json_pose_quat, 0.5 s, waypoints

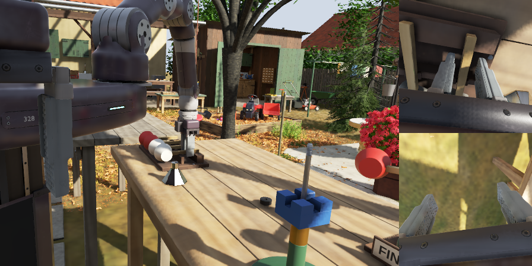R 316 -248 262, 0 0 -100, 39 92 0, 94. L 6 597 50, 2 1 -100, 80 -60 1, 34. Base. Camera 536 -349 349, -45 87 -21, 89 46 5
{"right": {"position": [0.316, -0.248, 0.262], "rotation": [0.000, -0.199, -0.980, 0.001], "gripper": 0.094}, "left": {"position": [0.006, 0.597, 0.050], "rotation": [0.000, -0.895, -0.445, -0.010], "gripper": 0.034}, "base": [0.000, 0.000, 0.000]}

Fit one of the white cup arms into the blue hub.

{"right": {"position": [0.316, -0.247, 0.262], "rotation": [0.001, -0.199, -0.980, 0.000]}, "left": {"position": [0.010, 0.594, 0.086], "rotation": [-0.001, -0.903, -0.430, -0.010], "gripper": 0.000}}
